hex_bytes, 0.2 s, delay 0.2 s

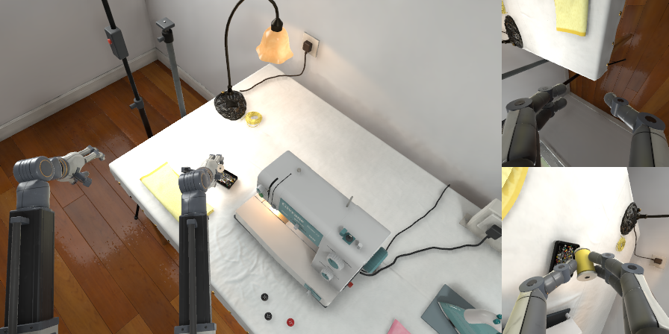R -92 991 668, 19 70 68, 10 -71 70, 18, tips 0 -20 145, 12 12 146, -12 18 146. L -480 912 620, 13 78 61, -60 55 -58, 55, tips 0 37 145, 12 -36 146, -12 -35 146. Camera 1072, 2 83 56, 100 -2 0

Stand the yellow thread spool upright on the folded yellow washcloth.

8EA7C8787848831626F9F8008008008008008008008008008008008008008008008EF800800800800800800800800800
